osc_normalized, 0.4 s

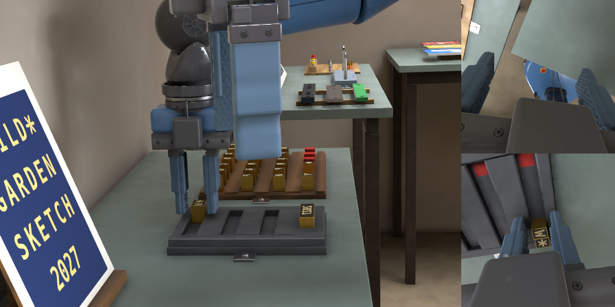R 551 -138 859, 0 0 -100, 97 -26 0, 28. L 550 265 1028, 0 0 -100, 0 -100 0, 94. Base. Camera 630 780 1125, -13 -97 -22, -99 14 -5

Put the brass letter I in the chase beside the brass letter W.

[-0.123, -0.254, 0.160, 0.000, 0.000, 0.000, 0.41, 0.000, 0.000, 0.000, 0.000, 0.000, 0.000, -1.00, 0.000, 0.000, 0.000]
